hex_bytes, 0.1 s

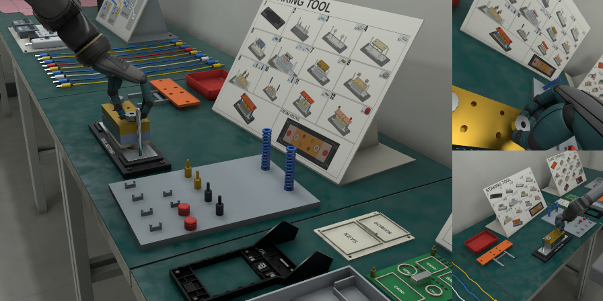R -168 346 896, 0 100 0, 100 0 -3, 16, tips 13 25 104, 18 55 105, 3 53 105. Base. Camera 434, 0 42 91, 100 -1 0

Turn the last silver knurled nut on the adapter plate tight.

8008008007FA7F7916FA8800800800800800800800800800800800800
